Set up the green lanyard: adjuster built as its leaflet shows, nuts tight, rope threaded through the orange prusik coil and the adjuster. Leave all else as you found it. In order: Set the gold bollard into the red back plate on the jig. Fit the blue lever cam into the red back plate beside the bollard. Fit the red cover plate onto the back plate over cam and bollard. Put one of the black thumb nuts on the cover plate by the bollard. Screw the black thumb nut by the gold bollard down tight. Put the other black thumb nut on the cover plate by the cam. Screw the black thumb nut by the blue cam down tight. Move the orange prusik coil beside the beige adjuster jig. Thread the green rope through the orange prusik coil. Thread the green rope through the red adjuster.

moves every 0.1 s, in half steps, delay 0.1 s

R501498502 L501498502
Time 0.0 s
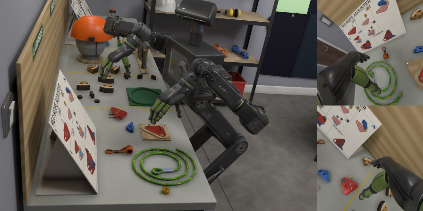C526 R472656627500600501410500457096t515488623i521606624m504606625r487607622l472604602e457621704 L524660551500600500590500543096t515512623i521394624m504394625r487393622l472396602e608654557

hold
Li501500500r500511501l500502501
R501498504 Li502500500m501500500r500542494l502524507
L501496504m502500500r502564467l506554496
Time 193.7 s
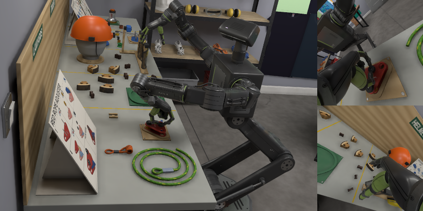C526 R508646743500600500400500491096t515488623i521606624m504606625r487607622l472604602e558641803 L524695598501600501406501467008t516468607i524435609m506455563r490457556l478458551e568644571

hold
hold
Lt503490495i498513493
L503500494497498503500t499498499i500502499
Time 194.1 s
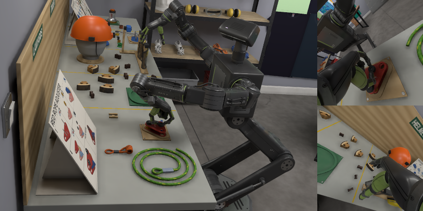C526 R508646743500600500400500491096t515488623i521606624m504606625r487607622l472604602e558641803 L524695599501600501406502467009t519469607i522435609m506455563r490457556l478458551e568644572

L502500491497496503500t497501500i501498500
L501500493t498504501i503496500
Lt499507501i502495500m500500502r500501501l500501501
Li498495500m500501506r500501502l500500503
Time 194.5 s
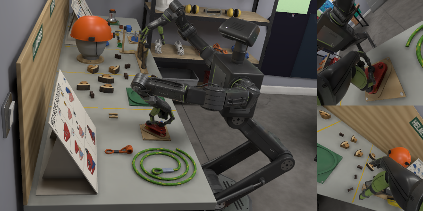C526 R508646742500600500400500491096t515488623i521606624m504606625r487607622l472604602e558641803 L523695597500600500406500465013t517471607i523432609m506455563r490457556l478458551e569644571

Lt500504499i496498499r500502506l500501504
Li496500499m500500506r500501504l501502506
Lm500500506r500501507
L501494501i498501500l501500502
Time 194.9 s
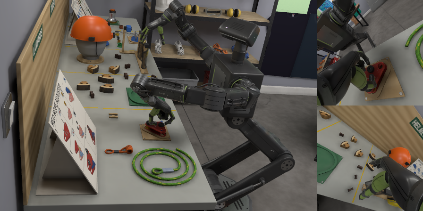C526 R508646742500600500400500491096t515488623i521606624m504606625r487607622l472604602e558641803 L523695597500600500406500465019t517476606i519429608m506456570r490459561l478460557e569644571

L501494501501484501500i498501500r500501503l500500502
L500494500500444500500m500500501r500500502
L501498496500408500500e543504464
L503498494500394500500l501501501
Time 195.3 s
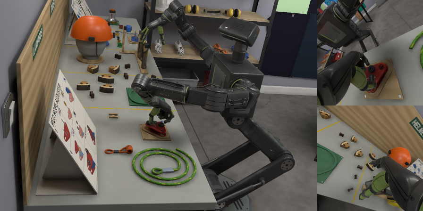C526 R508646743500600499400500491096t515488623i521606624m504606625r487607622l472604602e558641803 L523695598500600500414500449018t517476606i517430608m506456574r490460565l478460559e571644569

L504496496503392500500
L503496497503392500500e585504453
L503498497500392500500
L504498498500394500500
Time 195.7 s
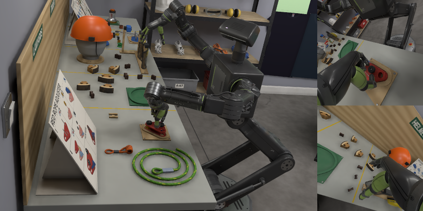C526 R508646742500600500400500491096t515488623i521606624m504606625r487607622l472604602e558641803 L523695597500600499485499401018t517476606i517430608m506456574r490460566l479461560e591646557

L505498497501394501500
L505498497501398501500e591512477
L506500500501402501500
L504500501500408500500
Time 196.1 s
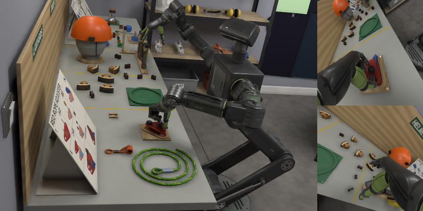C526 R508646742500600500400500491096t515488623i521606624m504606625r487607622l472604602e558641803 L524695596499600499558500418018t517476606i517430608m506456574r490460566l479461560e609649552

L504500501501412499500
L503500500501412499500
L503500500500412500500
L503498500500412500500
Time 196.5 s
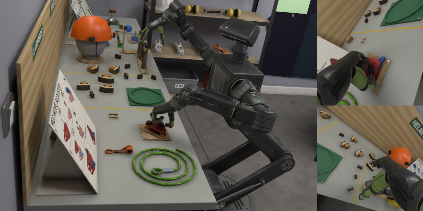C526 R508646742500600500400500491096t515488623i521606624m504606625r487607622l472604602e558641803 L525695596499600499595500470018t517476606i517430608m506456574r490460566l479461560e614650551

L501498501500408500500e462488506
L501498501499404499500
L503500503499398499500
L500500503499394499500e404444535
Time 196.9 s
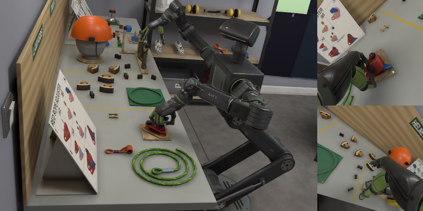C526 R508646742500600500400500491096t515488623i521606624m504606625r487607622l472604602e558641803 L525695596499600499593501537018t517476606i517430608m506456574r490460566l479461560e603645554

L500500503499392499500e396436550
L500498503499392499500
L502498504499392499500e406456563
L500498506500392497500e417454568
